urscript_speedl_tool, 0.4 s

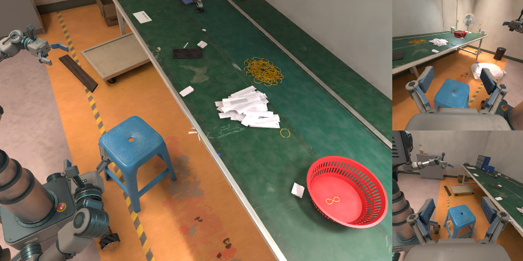R -303 703 441, -31 7 95, 93 -18 32, 96. L -566 774 989, 91 7 -41, -41 -1 -91, 96. Base. Camera 958, 3 79 61, 100 -4 0

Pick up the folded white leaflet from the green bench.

speedl(in_tool([-0.001, 0.000, -0.003, 0.00, -0.01, 0.00]), a=5) # right
rq_move(0) # right
speedl(in_tool([0.002, 0.001, 0.003, 0.00, 0.00, 0.00]), a=5) # left
rq_move(0) # left
set_base([0.043, -0.142, 0.151])
